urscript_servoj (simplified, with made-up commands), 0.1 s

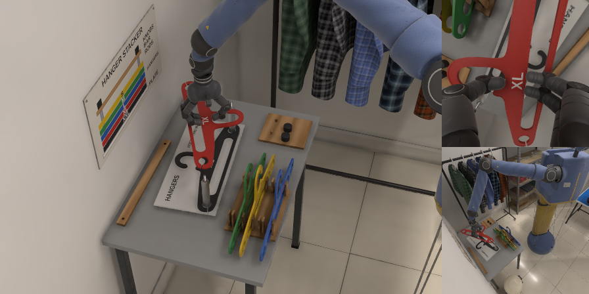R joints 22 107 -86 83 -29 21 112, 182 -1033 958, -1 0 -100, 85 -53 -1, 35, tips 0 -30 159, 15 28 160, -15 28 160. Torso joints 927. Base. Camera 1211 302 2504, -45 -55 -71, -75 66 -3
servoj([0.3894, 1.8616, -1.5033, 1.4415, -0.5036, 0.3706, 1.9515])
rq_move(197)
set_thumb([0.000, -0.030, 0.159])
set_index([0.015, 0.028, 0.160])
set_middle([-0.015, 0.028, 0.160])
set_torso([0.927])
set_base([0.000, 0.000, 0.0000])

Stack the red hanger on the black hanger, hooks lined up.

servoj([0.3177, 1.8794, -1.4936, 1.4665, -0.4598, 0.3854, 1.6667])
rq_move(221)
set_thumb([0.000, -0.024, 0.156])
set_index([0.015, 0.023, 0.159])
set_middle([-0.015, 0.022, 0.159])
set_base([0.000, 0.000, 0.0001])
